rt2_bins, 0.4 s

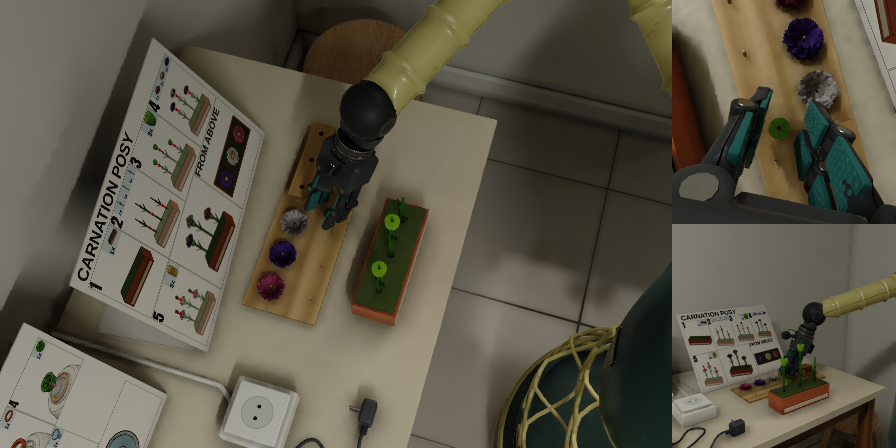R 703 -103 60, 22 35 -91, 85 -52 0, 34. Base. Camera 451 449 1382, 16 -37 -92, -95 -30 -4

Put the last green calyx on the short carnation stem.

0 130 132 118 128 128 128 177 128 128 128
